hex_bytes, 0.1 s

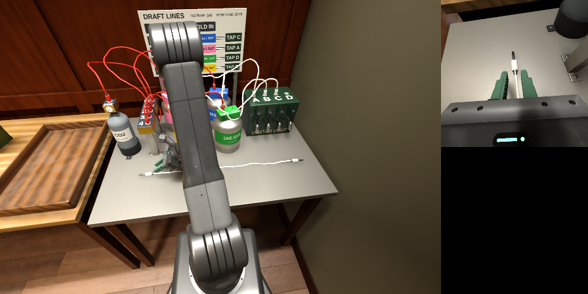R -273 644 518, -76 64 -6, -7 0 100, 23. Base. Head -2 45. Camera 697, 0 71 71, 100 0 0

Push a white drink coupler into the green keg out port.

8107F88A37D5801826CB5800800800800800
